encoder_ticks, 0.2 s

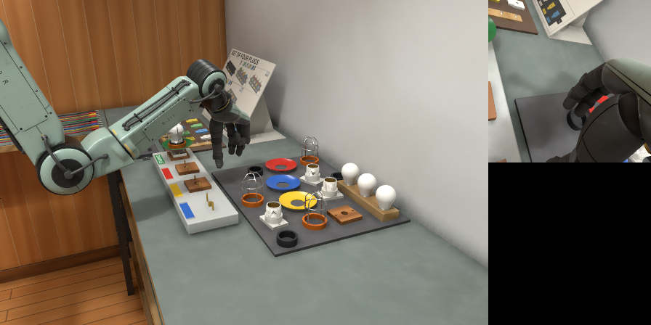R joints -20 12 106 20 -87 -29, 545 265 92, -1 1 -100, 58 81 0, 70, tips 20 12 149, 31 100 150, 9 101 149, -13 48 79. Torso joints 668. Base. Camera 419 -762 512, 15 91 -39, 98 -17 -3
1818,2183,3259,2279,1059,1713,70,20,12,149,31,100,150,9,101,149,-13,48,79,668,0,0,2048

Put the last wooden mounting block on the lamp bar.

1824,2189,3258,2179,1097,1854,70,20,12,149,31,100,150,8,102,149,-13,48,79,668,0,0,2048
